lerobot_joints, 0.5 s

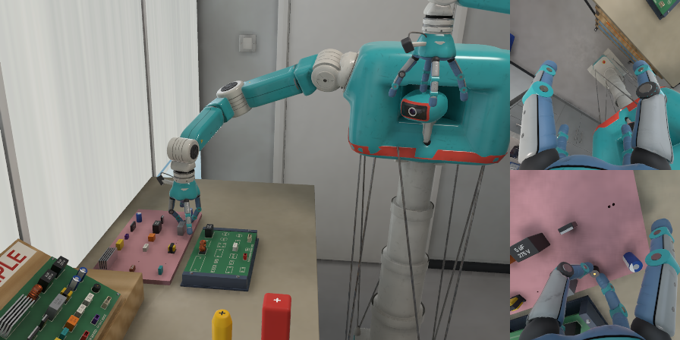R joints -24 67 8 88 -110 73 52, 223 -655 876, 1 0 -100, -43 90 0, 11, tips 0 -13 123, 91 0 113, 0 11 123, -93 0 112. L joints 118 22 -69 81 -63 98 -2, 349 -56 1304, 0 0 -100, 0 -100 0, 126, tips 0 73 123, 73 0 123, 0 -73 123, -73 0 123. Torso joints 572. Base. Camera 1424 -225 1512, -92 -17 -35, -19 98 2
{"right_j1.pos": -23.7, "right_j2.pos": 67.4, "right_j3.pos": 7.6, "right_j4.pos": 88.0, "right_j5.pos": -109.6, "right_j6.pos": 73.4, "right_j7.pos": 52.4, "right_grip.pos": 8, "right_thumb_x.pos": 0.0, "right_thumb_y.pos": -12.6, "right_thumb_z.pos": 122.8, "right_index_x.pos": 90.8, "right_index_y.pos": 0.0, "right_index_z.pos": 112.9, "right_middle_x.pos": 0.0, "right_middle_y.pos": 11.5, "right_middle_z.pos": 122.9, "right_ring_x.pos": -92.8, "right_ring_y.pos": 0.0, "right_ring_z.pos": 111.6, "left_j1.pos": 117.7, "left_j2.pos": 21.8, "left_j3.pos": -68.8, "left_j4.pos": 80.8, "left_j5.pos": -63.1, "left_j6.pos": 98.0, "left_j7.pos": -2.3, "left_grip.pos": 100, "left_thumb_x.pos": 0.0, "left_thumb_y.pos": 72.7, "left_thumb_z.pos": 123.1, "left_index_x.pos": 72.8, "left_index_y.pos": 0.0, "left_index_z.pos": 123.1, "left_middle_x.pos": 0.0, "left_middle_y.pos": -72.8, "left_middle_z.pos": 123.1, "left_ring_x.pos": -72.8, "left_ring_y.pos": 0.0, "left_ring_z.pos": 123.1, "t1.pos": 571.9, "forward.pos": 0.0, "left.pos": 0.0, "turn_left.pos": 0.0}

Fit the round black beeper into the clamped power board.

{"right_j1.pos": -25.6, "right_j2.pos": 69.1, "right_j3.pos": 9.8, "right_j4.pos": 91.5, "right_j5.pos": -108.4, "right_j6.pos": 74.9, "right_j7.pos": 54.7, "right_grip.pos": 0, "right_thumb_x.pos": 0.0, "right_thumb_y.pos": -10.2, "right_thumb_z.pos": 121.5, "right_index_x.pos": 88.7, "right_index_y.pos": 0.0, "right_index_z.pos": 114.3, "right_middle_x.pos": 0.0, "right_middle_y.pos": 8.1, "right_middle_z.pos": 121.7, "right_ring_x.pos": -90.7, "right_ring_y.pos": 0.0, "right_ring_z.pos": 112.5, "left_j1.pos": 117.7, "left_j2.pos": 21.8, "left_j3.pos": -68.8, "left_j4.pos": 80.8, "left_j5.pos": -63.1, "left_j6.pos": 98.0, "left_j7.pos": -2.3, "left_grip.pos": 100, "left_thumb_x.pos": 0.0, "left_thumb_y.pos": 72.7, "left_thumb_z.pos": 123.1, "left_index_x.pos": 72.8, "left_index_y.pos": 0.0, "left_index_z.pos": 123.1, "left_middle_x.pos": 0.0, "left_middle_y.pos": -72.8, "left_middle_z.pos": 123.1, "left_ring_x.pos": -72.8, "left_ring_y.pos": 0.0, "left_ring_z.pos": 123.1, "t1.pos": 571.9, "forward.pos": 0.0, "left.pos": 0.0, "turn_left.pos": 0.0}
